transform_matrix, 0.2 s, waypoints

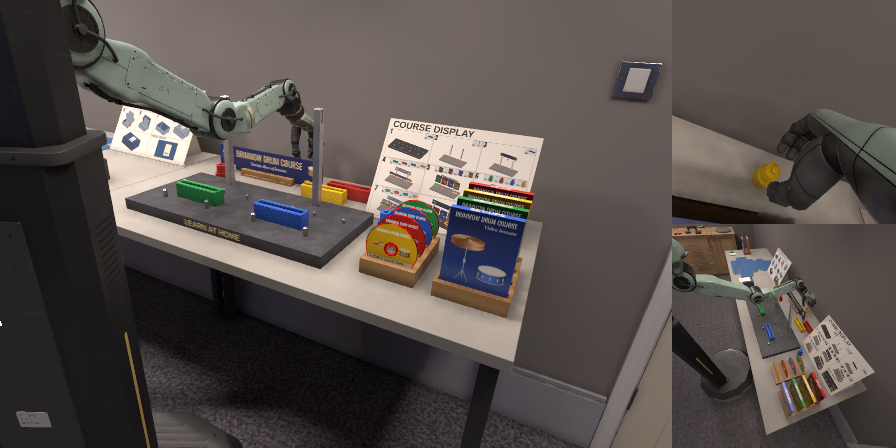R 819 -365 79, 0 0 -100, 72 -69 0, 48, tips 19 23 149, 31 90 150, 8 89 150, -14 48 79. Base. Camera -652 -425 485, 91 -4 -41, -2 -100 4
matrix: 0.694 0.720 -0.001 0.819 0.720 -0.694 0.004 -0.365 0.002 -0.004 -1.000 0.079; gripper: 0.048; thumb: 0.019 0.023 0.149; index: 0.031 0.090 0.150; middle: 0.008 0.089 0.150; ring: -0.014 0.048 0.079
base: 0.000 0.000 0.000

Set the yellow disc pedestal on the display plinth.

matrix: 0.696 0.718 0.001 0.820 0.718 -0.696 0.003 -0.364 0.003 -0.001 -1.000 0.077; thumb: 0.019 0.022 0.149; middle: 0.008 0.090 0.150
